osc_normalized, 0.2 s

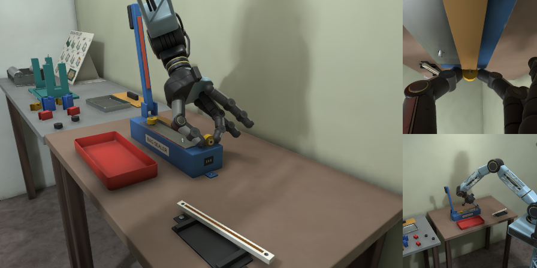R 736 -3 85, -22 -63 -74, 94 -34 0, 22, tips 0 -24 175, 30 106 171, 0 22 177, -30 106 171. Camera 171 -388 355, 76 54 -36, 58 -81 1

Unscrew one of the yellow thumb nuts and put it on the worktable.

[0.001, 0.001, 0.024, 0.000, 0.000, 0.000, 0.91, 0.000, 0.000, 0.000, 0.000, -0.024, 0.014, 0.000, 0.000, 0.000, 0.000, -0.025, 0.015]
